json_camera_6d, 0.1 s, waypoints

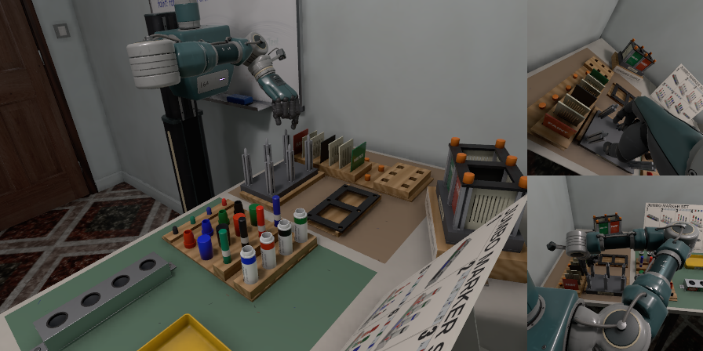R 63 -153 1003, 6 88 46, 72 29 -64, 23, tips 15 21 125, 15 75 127, 6 43 81, -10 40 66, -21 39 60. Base. Camera 490, -8 -88 -46
{"arm": {"position": [0.063, -0.153, 1.003], "rotation": [0.696, -0.367, 0.617, 0.715, 0.288, -0.637], "gripper": 0.023, "thumb": [0.015, 0.021, 0.125], "index": [0.015, 0.075, 0.127], "middle": [0.006, 0.043, 0.081], "ring": [-0.010, 0.040, 0.066], "little": [-0.021, 0.039, 0.060]}, "base": [0.000, 0.000, 0.000]}

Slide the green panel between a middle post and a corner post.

{"arm": {"position": [0.063, -0.153, 1.003], "rotation": [0.697, -0.367, 0.617, 0.715, 0.290, -0.636], "gripper": 0.096, "thumb": [0.016, -0.012, 0.124], "index": [0.022, 0.105, 0.125], "middle": [0.006, 0.103, 0.126], "ring": [-0.010, 0.041, 0.066], "little": [-0.021, 0.039, 0.059]}, "base": [0.000, 0.000, 0.000]}
